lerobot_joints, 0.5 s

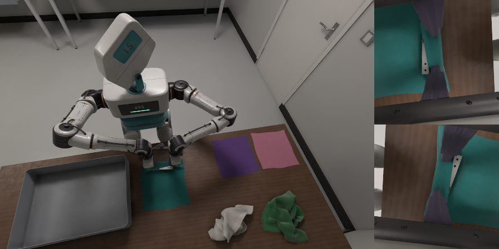R joints 117 11 -113 104 114 -60 -8, 382 30 845, 0 14 -99, 100 0 0, 0. L joints 97 44 -92 117 98 -82 -17, 390 125 845, 0 -14 -99, -100 0 0, 0. Torso joints 249. Base. Camera 748 82 1888, -49 16 -86, 20 98 6
{"right_j1.pos": 116.8, "right_j2.pos": 10.9, "right_j3.pos": -113.2, "right_j4.pos": 103.7, "right_j5.pos": 114.2, "right_j6.pos": -60.5, "right_j7.pos": -7.5, "right_grip.pos": 0, "left_j1.pos": 96.7, "left_j2.pos": 44.0, "left_j3.pos": -92.3, "left_j4.pos": 117.4, "left_j5.pos": 97.7, "left_j6.pos": -82.2, "left_j7.pos": -16.9, "left_grip.pos": 0, "t1.pos": 248.9, "forward.pos": 0.0, "left.pos": 0.0, "turn_left.pos": 0.0}

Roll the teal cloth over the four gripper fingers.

{"right_j1.pos": 116.8, "right_j2.pos": 10.9, "right_j3.pos": -113.2, "right_j4.pos": 103.7, "right_j5.pos": 114.2, "right_j6.pos": -60.5, "right_j7.pos": -7.5, "right_grip.pos": 0, "left_j1.pos": 96.6, "left_j2.pos": 44.1, "left_j3.pos": -92.4, "left_j4.pos": 117.4, "left_j5.pos": 97.6, "left_j6.pos": -82.2, "left_j7.pos": -16.9, "left_grip.pos": 0, "t1.pos": 248.8, "forward.pos": -0.1, "left.pos": 0.0, "turn_left.pos": 0.0}
